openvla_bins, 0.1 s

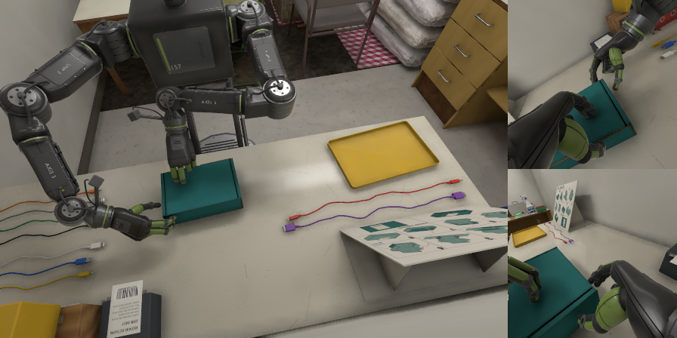R -265 131 744, 50 -10 86, 75 55 -37, 56, tips 15 10 124, 23 81 126, 7 83 125, -10 40 66, -21 39 60. L -231 8 787, -8 57 82, -24 -81 54, 47, tips 14 -16 124, 23 -79 125, 6 -78 125, -10 -40 66, -21 -39 60. Base. Camera 755, -5 -52 -85

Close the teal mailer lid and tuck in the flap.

128 128 128 128 128 128 151 128 128 128 128 128 128 128 128 128 128 128 128 128 128 128 128 128 129 128 128 128 126 128 128 128 128 128 128 128 128 128 128 128 128 128 128 128 128 128 128
